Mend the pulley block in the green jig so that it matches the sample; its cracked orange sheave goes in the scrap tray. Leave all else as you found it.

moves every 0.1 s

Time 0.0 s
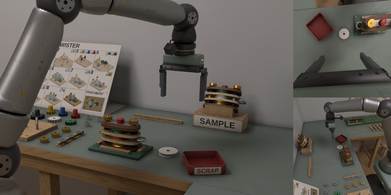C514 R527570515500600499410500544110e450502469

R500500500500500500460
R493500500500500500460
R481501499500500500460
R466501499500500500460
R454501499
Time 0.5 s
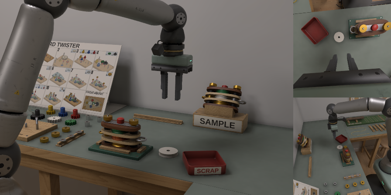C514 R516570515500600500410500544030e444499466

R448501499
R446502498
R446502498
R448502498
R457501498
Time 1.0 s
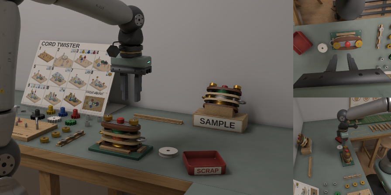C514 R487572514501600500410501544030e425492454

R471501499
R483501500
R492500500
R497500500
R499500500
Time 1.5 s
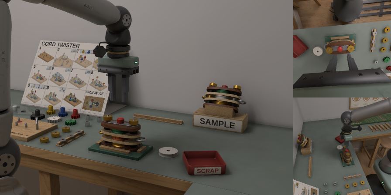C514 R480572513500600500410500544030e420492450

hold
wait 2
R502509497
R504519494
R504525494
R502527496
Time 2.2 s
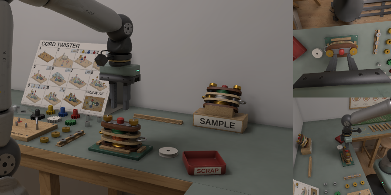C514 R482579512500600500410500544030e421492451

R500523498
R500517500
R500512500
R500510500
hold
